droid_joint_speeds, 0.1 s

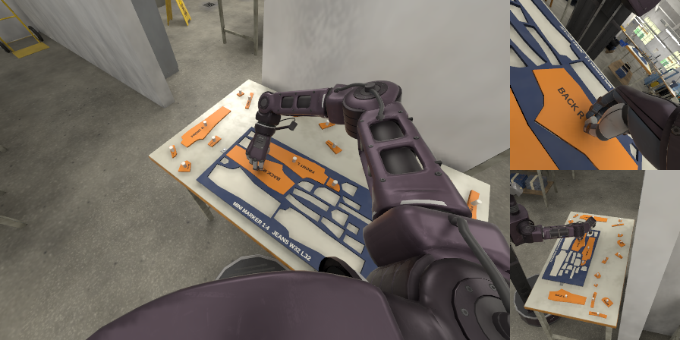R joints 86 24 -115 69 135 -77 -118, 458 -79 827, -2 2 -100, -85 52 3, 6, tips 13 28 105, 21 47 105, 5 47 106, -8 34 52, -17 32 48. Torso joints 640. Base. Camera 120 -12 1346, 53 -7 -85, -14 -99 0

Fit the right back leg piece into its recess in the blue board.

[0.03, 0.01, 0.01, 0.03, 0.00, -0.01, 0.03, 0.87, -0.004, -0.023, 0.002, 0.001, 0.026, 0.002, 0.000, 0.027, 0.002, 0.000, 0.000, 0.000, 0.000, 0.000, 0.000, 0.000, 0.000, 0.000, 0.00]
